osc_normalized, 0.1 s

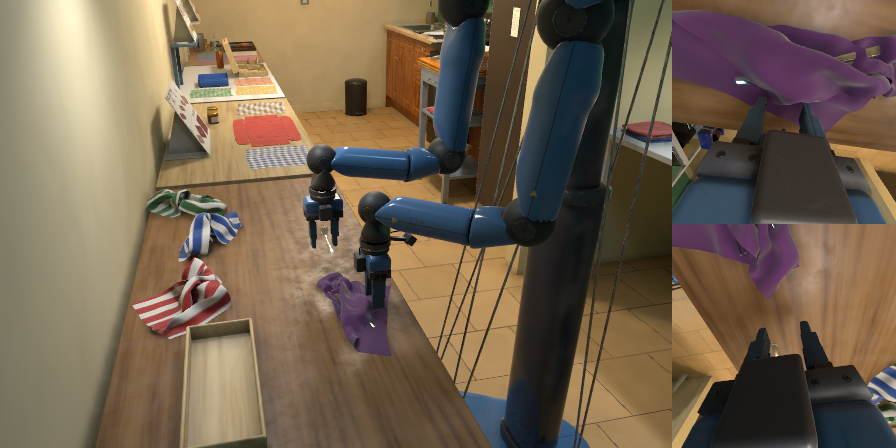R 419 -224 882, 0 0 -100, 100 0 0, 45. L 342 -6 835, 0 0 -100, 0 -100 0, 49. Base. Camera 647 1065 1540, -18 -89 -42, -98 21 -2

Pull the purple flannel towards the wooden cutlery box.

[0.000, 0.000, 0.000, 0.000, 0.000, 0.000, 0.04, -0.006, 0.001, -0.030, 0.000, 0.000, 0.000, -0.04, 0.000, 0.000, 0.000]
